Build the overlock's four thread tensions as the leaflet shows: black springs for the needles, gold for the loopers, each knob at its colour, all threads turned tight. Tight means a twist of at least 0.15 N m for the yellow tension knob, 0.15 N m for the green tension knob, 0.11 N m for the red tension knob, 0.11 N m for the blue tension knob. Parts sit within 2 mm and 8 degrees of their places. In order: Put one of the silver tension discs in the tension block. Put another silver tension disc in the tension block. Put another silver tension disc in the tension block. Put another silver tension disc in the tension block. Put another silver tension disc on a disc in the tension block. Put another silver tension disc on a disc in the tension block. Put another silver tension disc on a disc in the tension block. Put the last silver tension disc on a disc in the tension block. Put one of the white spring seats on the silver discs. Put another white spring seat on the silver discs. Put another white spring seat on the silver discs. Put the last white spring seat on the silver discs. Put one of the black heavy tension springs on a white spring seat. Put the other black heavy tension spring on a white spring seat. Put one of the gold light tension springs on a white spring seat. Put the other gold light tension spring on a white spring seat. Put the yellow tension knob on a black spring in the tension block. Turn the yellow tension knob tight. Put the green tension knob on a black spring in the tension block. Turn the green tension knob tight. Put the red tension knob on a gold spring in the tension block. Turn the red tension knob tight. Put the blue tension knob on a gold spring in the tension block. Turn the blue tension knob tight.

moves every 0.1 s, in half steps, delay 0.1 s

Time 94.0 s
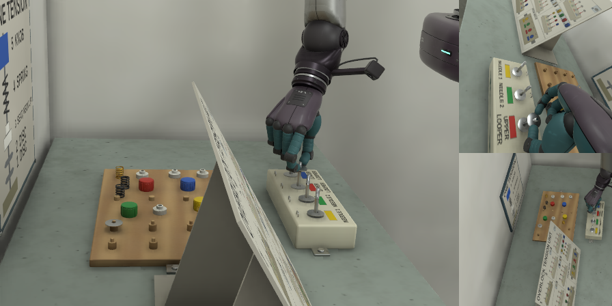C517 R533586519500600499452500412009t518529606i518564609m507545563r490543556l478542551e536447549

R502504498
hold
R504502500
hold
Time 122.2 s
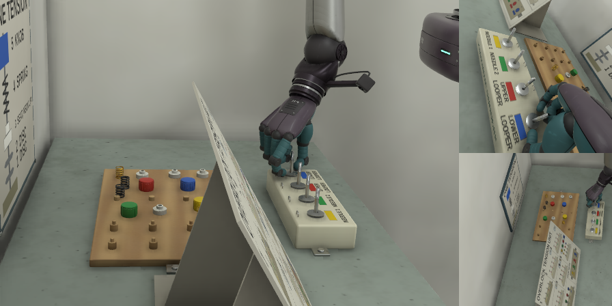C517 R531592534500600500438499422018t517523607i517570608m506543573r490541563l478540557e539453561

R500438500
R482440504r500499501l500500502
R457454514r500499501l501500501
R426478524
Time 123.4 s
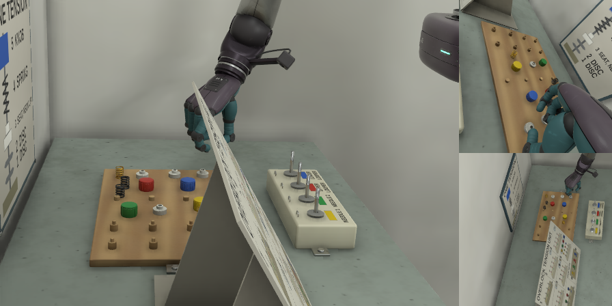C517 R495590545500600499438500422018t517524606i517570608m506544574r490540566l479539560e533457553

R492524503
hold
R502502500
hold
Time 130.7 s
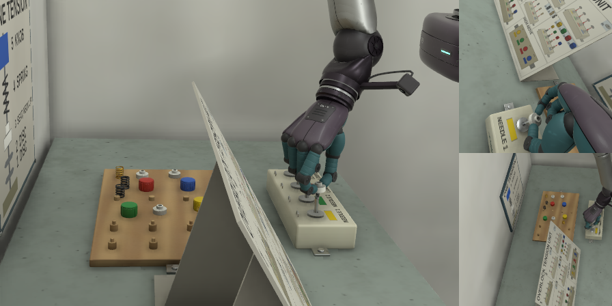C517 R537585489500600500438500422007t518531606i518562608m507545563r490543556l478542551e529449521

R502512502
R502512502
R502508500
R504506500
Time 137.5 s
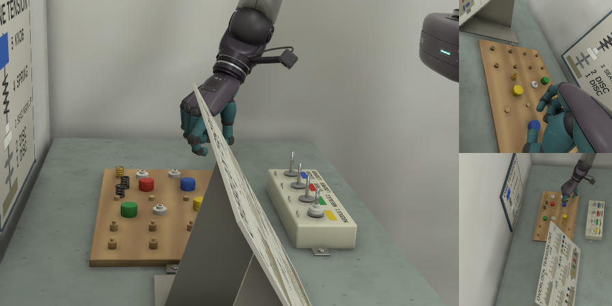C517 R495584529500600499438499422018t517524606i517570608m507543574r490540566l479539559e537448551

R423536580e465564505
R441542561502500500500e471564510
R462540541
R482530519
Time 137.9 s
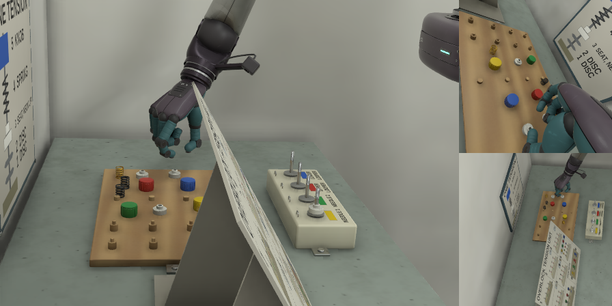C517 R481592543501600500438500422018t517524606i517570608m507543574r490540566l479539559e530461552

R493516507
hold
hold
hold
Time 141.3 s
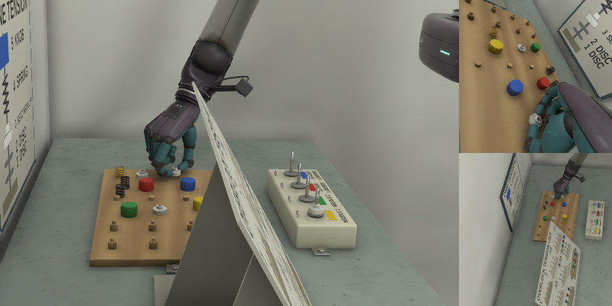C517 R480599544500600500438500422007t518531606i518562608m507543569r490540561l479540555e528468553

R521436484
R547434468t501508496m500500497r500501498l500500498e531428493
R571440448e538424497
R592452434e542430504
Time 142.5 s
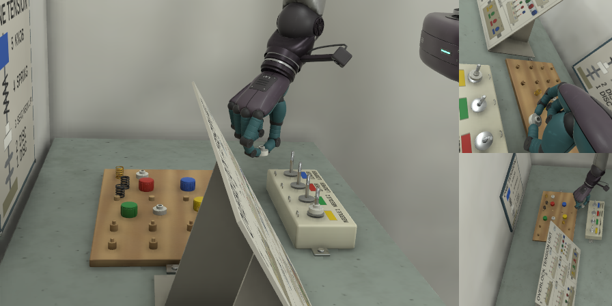C517 R519580515500600500438500422007t518531607i519562608m507544563r490543556l478542551e541441551

R579508445
R553510464
R528510482
R511508493
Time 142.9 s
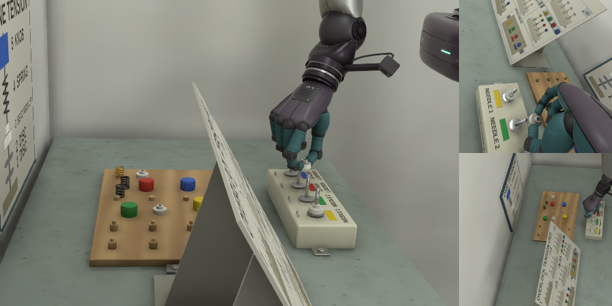C517 R534581504500600500438500422007t518531607i519562608m507544563r490543556l478542551e535444540

hold
hold
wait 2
R502500502
R502502504
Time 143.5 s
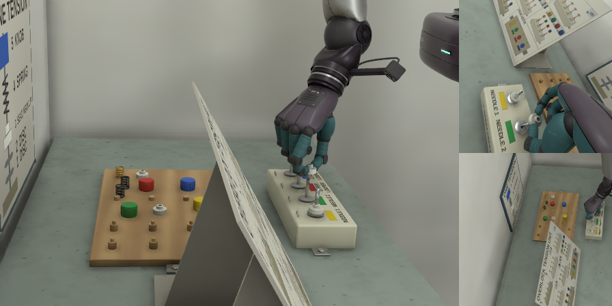C517 R535582503500600500438500422007t518531607i519562608m507544563r490543556l478542551e535445540

R502504502
R502506502
R502506500
R502506500
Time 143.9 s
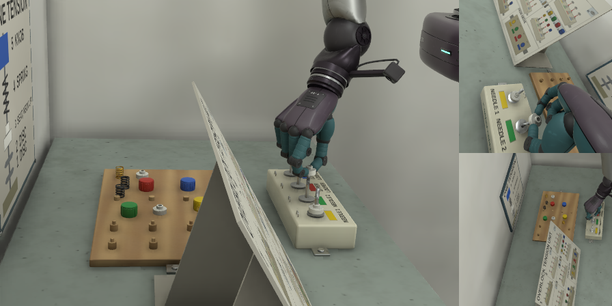C517 R535583504500600500438500422007t518531607i519562608m507544563r490543556l478542551e534446540

R502508500
R502510500
R502512500
R502514502
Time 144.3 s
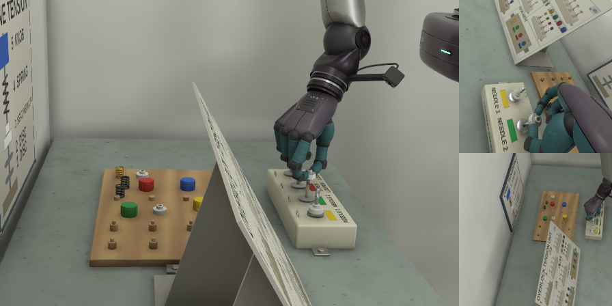C517 R535585504500600500438500422007t518531607i519562608m507544563r490543556l478542551e533448540

R502514502
R500512500
R500508498
R502504498
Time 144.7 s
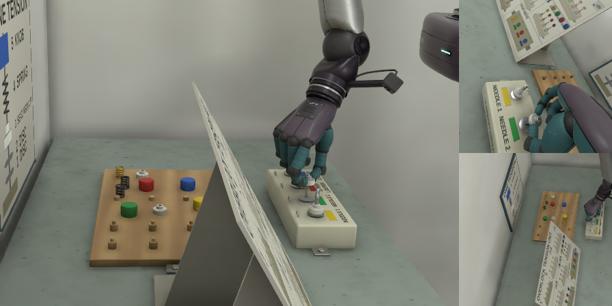C517 R535587504500600500438500422007t518531607i519562608m507544563r490543556l478542551e531451540

R504502500
hold
R504502502
hold
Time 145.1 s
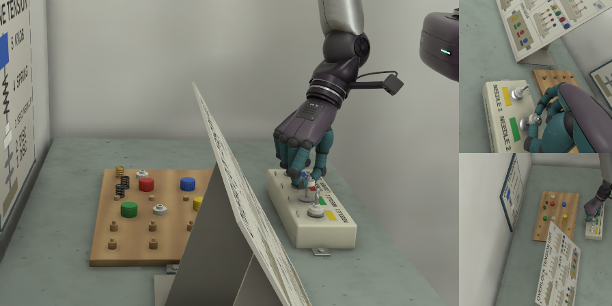C517 R535587504500600500438500422007t518531606i519562608m507544563r490543556l478542551e531451540

R502502502
R500500500
R500504500
R502508500
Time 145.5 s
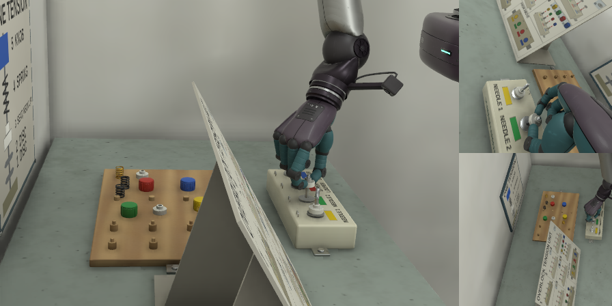C517 R535588504500600500438500422007t518531607i519562608m507544563r490543556l478542551e531452540

R502512500
R502512500
R502512500
R502512500
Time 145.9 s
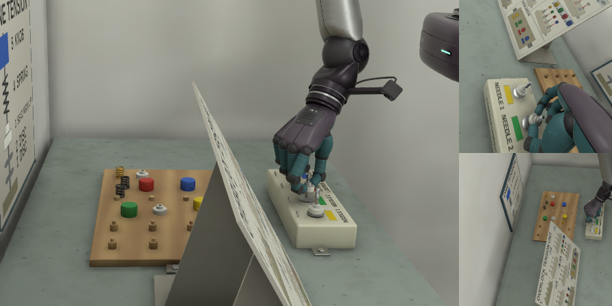C517 R535590504500600500438500422007t518531607i519562608m507544563r490543556l478542551e529454540

R502514500
R502514500
R502510500
hold
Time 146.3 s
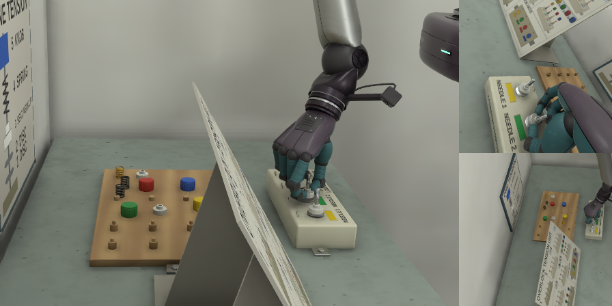C517 R535593504500600500438500422007t518531607i519562608m507544563r490543556l478542551e528457540

hold
Rt501507497
Rt500503499i500496498
Rt500499500i500501500
Rt500497500i500503500
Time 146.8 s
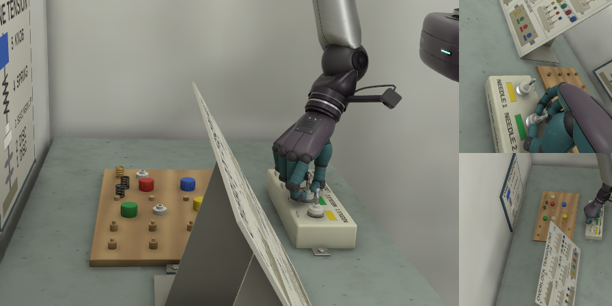C517 R535593504500600500438500422007t518531607i518562608m507544563r490543556l478542551e528457540

Rt500495501i500505500
Rt499492501i499508500m500499504r500499502l500499502
Rt499496500i499506500m500499507r500498506l501497503
Rt499499499i499503500m500499507r500499504l500498505
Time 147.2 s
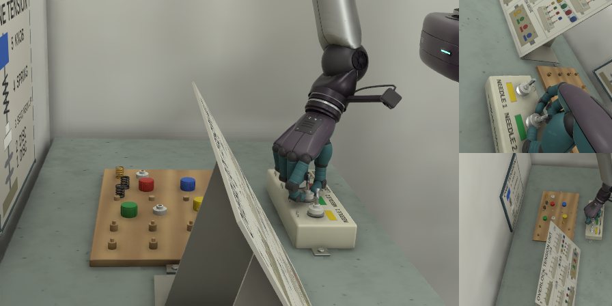C517 R535593504500600500438500422018t518523608i518569608m507544565r490542557l478541552e528457540

Rm500500506r500497504l500499503
R502490502m500500504r500498504l500500502
R502476502m500500503l501500502
R502456500
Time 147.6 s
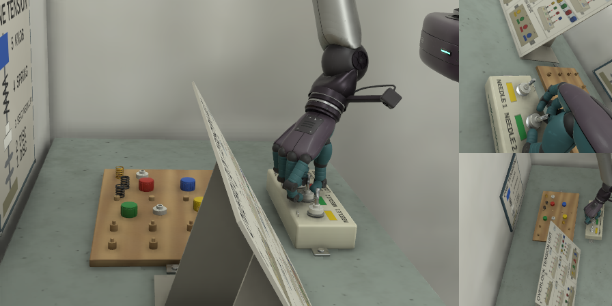C517 R535592504500600500438500422018t517524607i517570608m507543573r490539563l478539556e528455540

R502440500r500501502l500500502
R480442498500496500500l500500502
R452454498498492500500
R414474497498486500500
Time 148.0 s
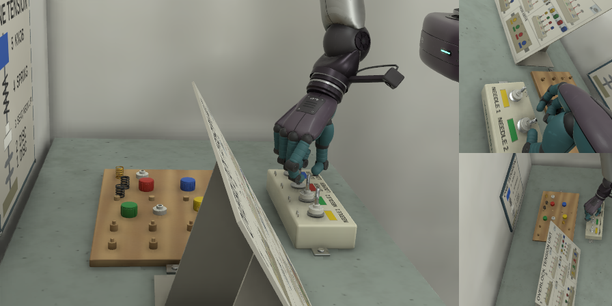C517 R533583503500600500439500421018t517524607i517570608m507543574r490540566l478539559e536444541

R390490497500482500500
R376500497500480500500
R374506497500480500500e493532538
R372512499500480502500e474536498
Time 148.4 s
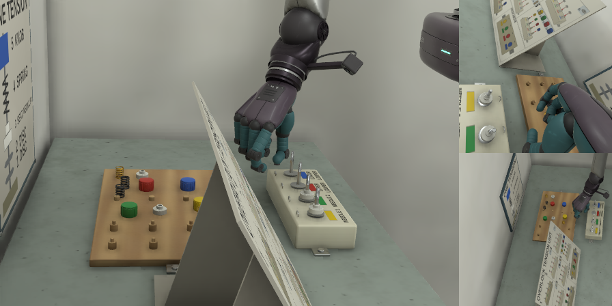C517 R514581502501600500448500415018t517524607i517570608m507543574r490540566l478539559e537446549

R372518497500480502500e456536446
R374528495500478500500e445546421
R378538493500478500500e443562419
R398546495502480500500e449572437
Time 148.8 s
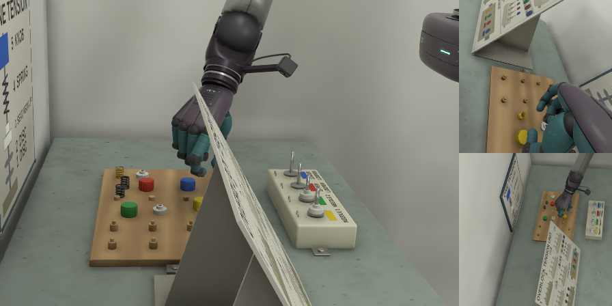C517 R490585501500600500460500409018t517524607i517570608m507543574r490540566l478539559e529454537

R428550498502484500500
R460540501500490500500
R484526501
R496510502500498502500
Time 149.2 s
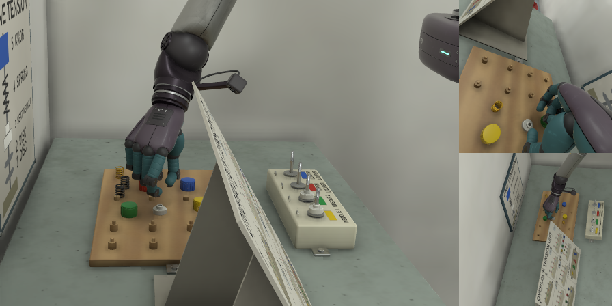C517 R477593501501600500468500405018t517524607i517570608m507543574r490540566l478539559e523464532

hold
hold
R502502500
R500512500
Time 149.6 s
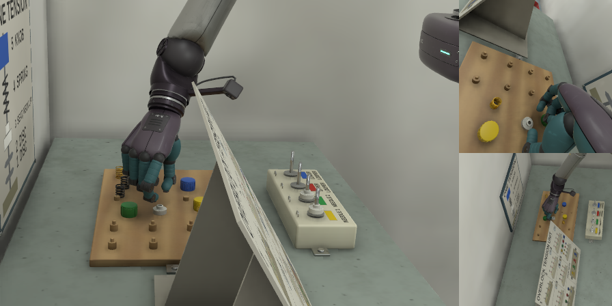C517 R477594501500600500469500405018t517524607i517570608m507543574r490540566l478539559e523464532

R500526498
R500532498
R500532498
R500524500
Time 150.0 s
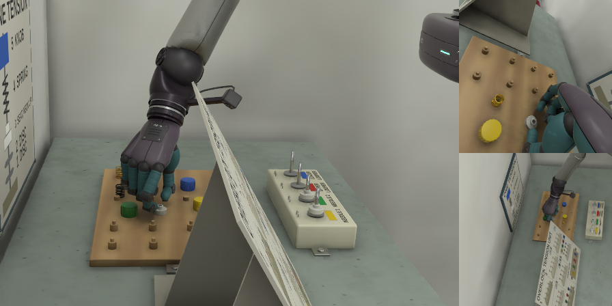C517 R477599500500600500469500405018t517524607i517570608m507543574r490540566l478539559e522468532

R502516500
R502508502
hold
hold
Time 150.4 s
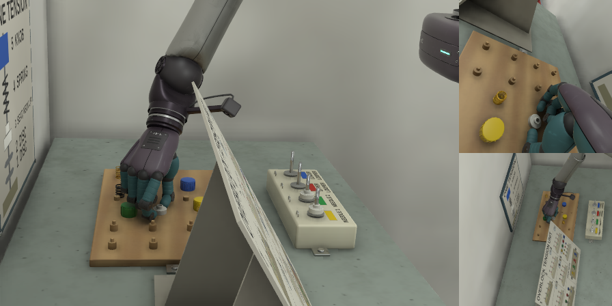C517 R477601500500600500469500405018t517524607i517570607m507543574r490540566l478539559e521471532

Rt500505500i500495501
R504502504
hold
Ri501495500
hold
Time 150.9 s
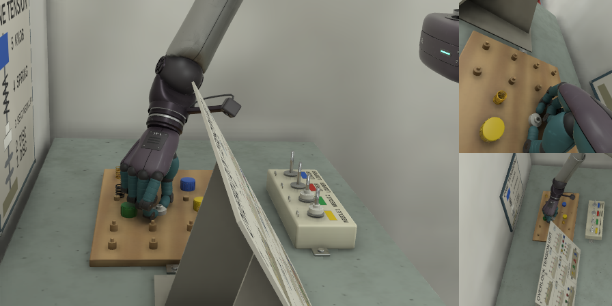C517 R477601500500600500469500405011t517528607i517566608m507543574r490540566l478539559e521471532

Rt500502500i500495501
Rt500498500i499500500
Rt500502499i500498499m500500499r500500499
Rt501506497i501495497m500500497r500500497l501500497
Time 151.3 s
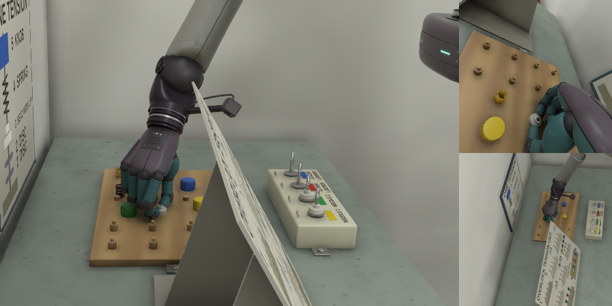C517 R477601500500600500469500405009t517529607i518562608m507543574r490540566l478539559e521471532

Rt501508497i501493497
Rm500500497r500500497
R504498502t501508497i502491497m500500497r500500497l501501498
R504492502m500500497l501501498
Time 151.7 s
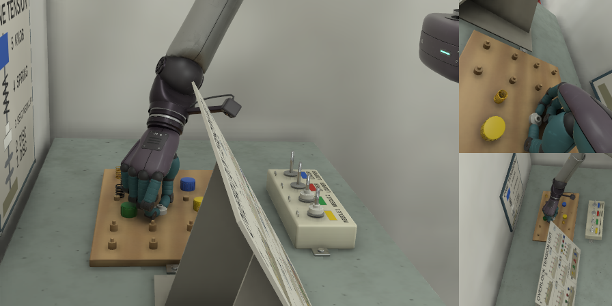C517 R477601501500600500469500405007t518531606i518562607m507543570r490540562l479539556e521471532

R504482502m500500497r500500497l500500498
R502464500m500500497l500500498
R504450500m500500497r500501497l500500498e514458501
R520438506500504500500
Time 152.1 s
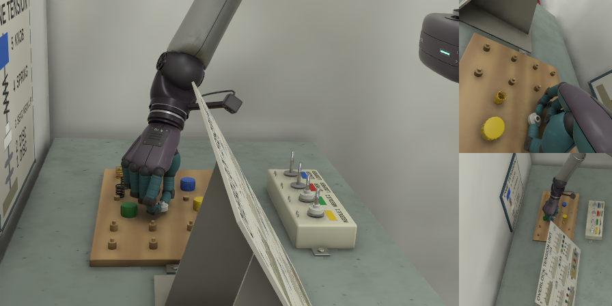C517 R477598501500600500469500405006t518531607i519562608m507543566r490540559l479540553e522466532

R539430513500510500500m500501498l500501498
R572432522500516500500r499501498
R602442531498518500500
R621456537498520500500m500501499r499501499l500501499
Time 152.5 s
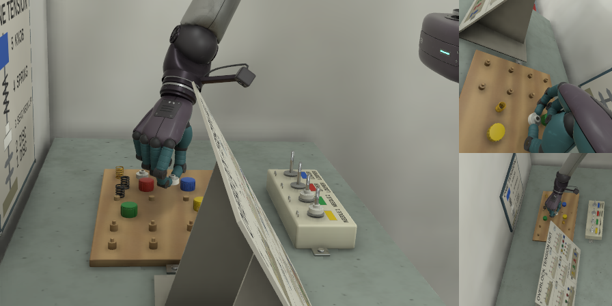C517 R485586503500600500462500407007t518531607i519562608m507544564r490541557l479541551e530452539

R629468539500520500500e564452596
R631478539500522498500
R633486540500522498500
R633492540500520498500
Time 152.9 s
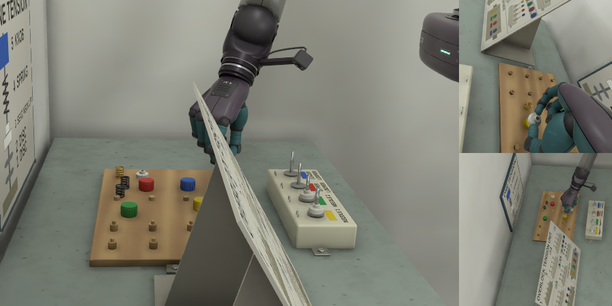C517 R508580511500600500450500413007t518531607i519562608m507545563r490542556l478542551e541445556

R629498537500520500500
R610506532500518500500
R584512523500514500500
R549512514500508500500
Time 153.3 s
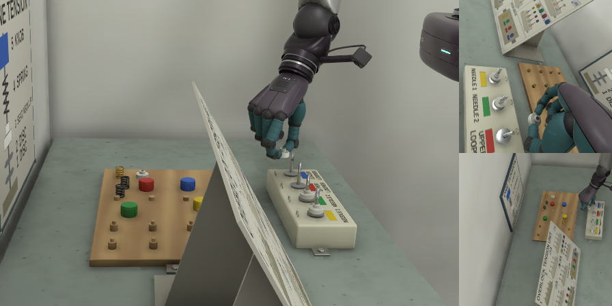C517 R529580517500600500440500420007t518531607i519562608m507545563r490542556l478542551e546444562

R523510508
hold
R502502500
hold
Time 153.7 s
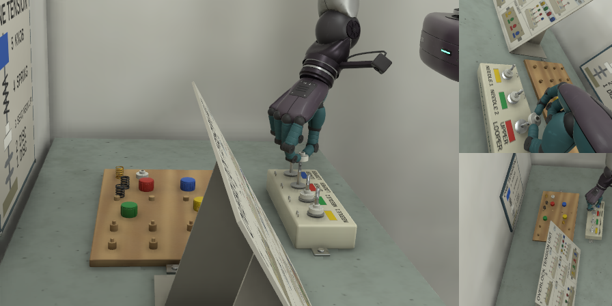C517 R533582519500600500438500421007t518531607i519562608m507545563r490542556l478542551e545445562

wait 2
R500500502
R500502504
R500504502
R500506500
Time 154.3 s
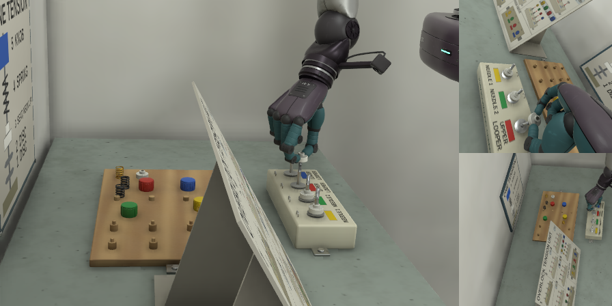C517 R533582519500600500438500421007t518531607i519562608m507545563r490542556l478542551e545445563

R502506500
R502508500
R502510500
R502512500
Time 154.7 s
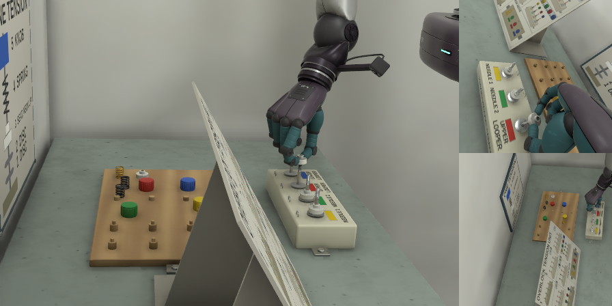C517 R533584519500600500438500421007t518531607i519562608m507545563r490542556l478542551e544447563

R502512500
R502512500
R500512500
R500510500
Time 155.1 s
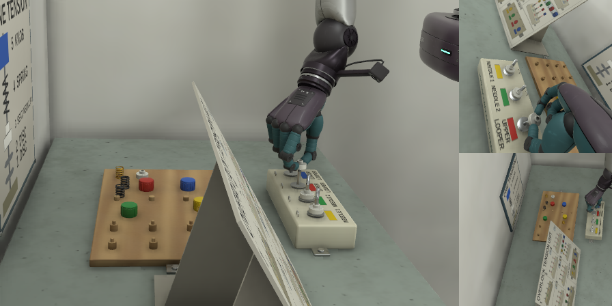C517 R533586519500600500438500421007t518531607i519562608m507545563r490542556l478542551e542450563

R502506498
hold
R504502498
R504502500
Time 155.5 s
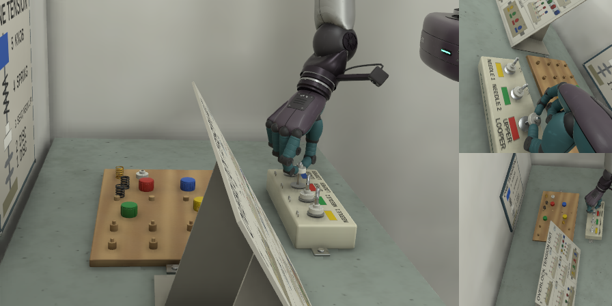C517 R533587519500600500438500421007t518531607i519562608m507545563r490542556l478542551e542451563

R502502502
hold
hold
R500502500
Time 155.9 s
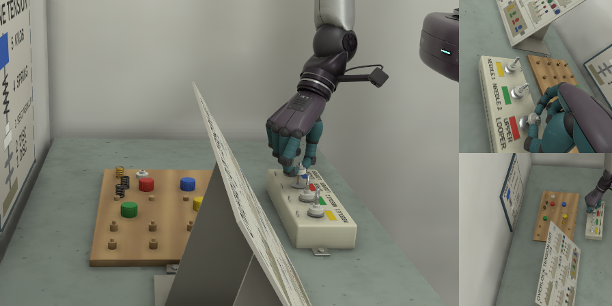C517 R533588519500600500438500421007t518531607i519562608m507545563r490542556l478542551e541451563

R500506500
R502510500
R502512500
R502512500
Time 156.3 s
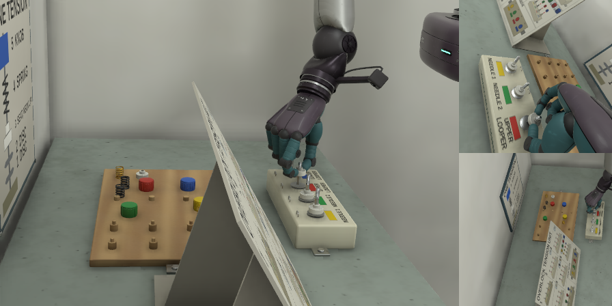C517 R533589519500600500438500421007t518531607i519562608m507545563r490542556l478542551e540453563

R502514500
R502514500
R502514500
R502512500
